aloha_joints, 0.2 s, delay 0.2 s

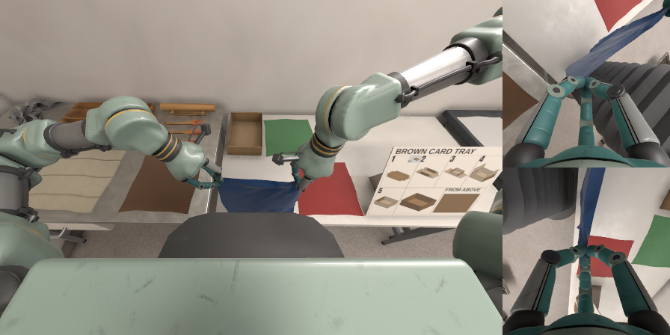R joints 120 35 -123 142 113 -69 140, 319 -138 1078, 0 7 -100, 92 -38 -3, 1, tips 0 -9 146, 6 5 147, -8 2 147. L joints 73 52 -72 142 -117 85 -31, 322 97 1078, -1 -49 -87, -8 -87 49, 0, tips 0 6 148, 8 -6 149, -5 -3 149. Torso joints 472. Base. Head 0 57. Camera 96 0 1494, 54 0 -84, 0 -100 0
[1.269, 0.901, -1.250, 2.479, -2.036, 1.484, -0.541, 0.00, 0.000, 0.006, 0.148, 0.008, -0.006, 0.149, -0.005, -0.003, 0.149, 2.097, 0.610, -2.142, 2.471, 1.969, -1.196, 2.449, 0.00, 0.000, -0.009, 0.146, 0.006, 0.005, 0.147, -0.008, 0.002, 0.147, 0.472, 0.000, 0.000, 0.000, -0.002, 0.994]

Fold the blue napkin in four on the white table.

[1.269, 0.901, -1.249, 2.480, -2.035, 1.484, -0.541, 0.11, 0.000, -0.011, 0.139, -0.014, 0.009, 0.134, 0.016, 0.009, 0.134, 2.097, 0.612, -2.142, 2.471, 1.971, -1.197, 2.446, 0.03, 0.000, 0.005, 0.139, -0.012, -0.007, 0.135, 0.011, -0.007, 0.135, 0.472, 0.000, 0.000, 0.000, -0.002, 0.994]
